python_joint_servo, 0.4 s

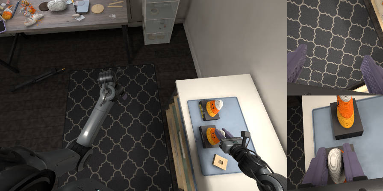R joints 33 74 -78 110 -6 -16 -112, 457 -304 163, 60 34 -73, 50 -87 0, 29. L joints 0 1 2 100 33 -97 135, 433 302 119, 8 -4 -100, -16 -99 3, 94. Torso joints 673. Base. Camera 211 24 900, 33 16 -93, 43 -90 0
right.servo_j([0.578, 1.284, -1.362, 1.919, -0.112, -0.282, -1.959])
right.gripper.move(0.029)
left.servo_j([-0.002, 0.021, 0.041, 1.746, 0.583, -1.690, 2.364])
left.gripper.move(0.094)
torso.move(0.673)
base.move(0.000, 0.000, 0.000)

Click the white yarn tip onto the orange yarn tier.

right.servo_j([0.564, 1.263, -1.370, 1.892, -0.091, -0.275, -1.974])
right.gripper.move(0.000)
left.servo_j([-0.003, 0.022, 0.041, 1.747, 0.583, -1.691, 2.364])
